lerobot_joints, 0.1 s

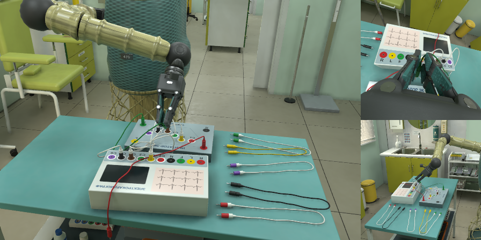R joints 106 -5 78 100 58 88 109, 672 325 185, 72 0 -69, 1 -100 1, 12. Torso joints 586. Camera 1505 591 664, -85 -22 -48, -26 97 2
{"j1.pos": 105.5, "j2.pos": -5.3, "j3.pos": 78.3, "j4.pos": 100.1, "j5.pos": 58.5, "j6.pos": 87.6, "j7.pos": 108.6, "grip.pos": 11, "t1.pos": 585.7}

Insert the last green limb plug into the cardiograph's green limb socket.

{"j1.pos": 106.0, "j2.pos": -11.0, "j3.pos": 75.1, "j4.pos": 93.6, "j5.pos": 52.4, "j6.pos": 88.8, "j7.pos": 111.7, "grip.pos": 6, "t1.pos": 585.6}
